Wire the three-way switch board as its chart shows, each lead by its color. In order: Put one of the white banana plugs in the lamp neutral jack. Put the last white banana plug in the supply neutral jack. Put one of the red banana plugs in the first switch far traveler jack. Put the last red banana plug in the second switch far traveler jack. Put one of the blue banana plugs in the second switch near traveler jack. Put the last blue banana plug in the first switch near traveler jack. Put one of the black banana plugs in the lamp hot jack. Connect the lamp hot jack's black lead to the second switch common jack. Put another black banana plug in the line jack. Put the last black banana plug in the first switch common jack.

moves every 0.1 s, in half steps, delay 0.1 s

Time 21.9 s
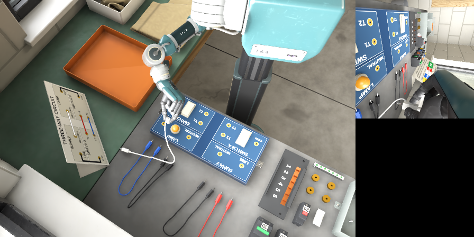C565 R484742359472564428593500463001t518535624i516556625m507545563r490543555l478542551e533695450

R559552485e488472525
R553546484e482480521
R545538486e479486516
R535534487e477492512
R525532492t501525489i505475487e471496510
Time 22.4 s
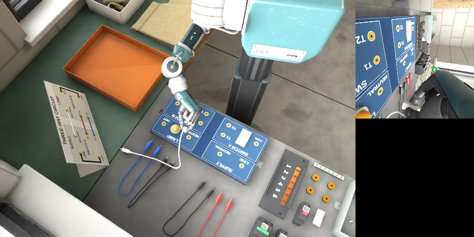C565 R498754356472564428593500464001t518535624i516556625m507545563r490543555l478542551e532689456

R515530493t500517493i503482492m500501499e467498507
R508526497t499510497i502489496l500500499e472500504
R504518496e478500502
R502510498t499511496
Rl501500500
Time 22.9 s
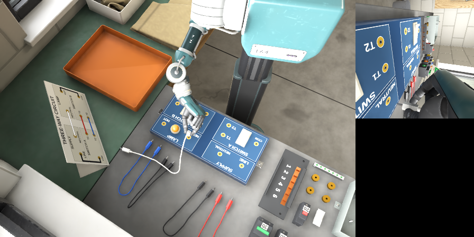C565 R500760355472564428593500464002t518534624i516556625m507546562r490543555l478542550e525688458

hold
R502500496
hold
hold
hold
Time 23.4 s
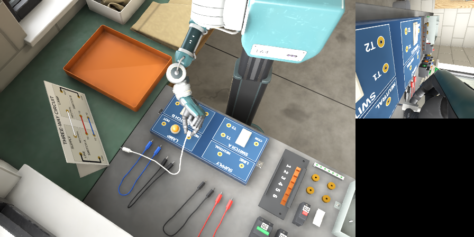C565 R500760355472564428593500464002t517534624i516556625m507546562r490543555l478542550e525688458

R500504502494500496500
R500508506489500493500
R497510508485500493500
R498510506485500493500
R500512502e496508496
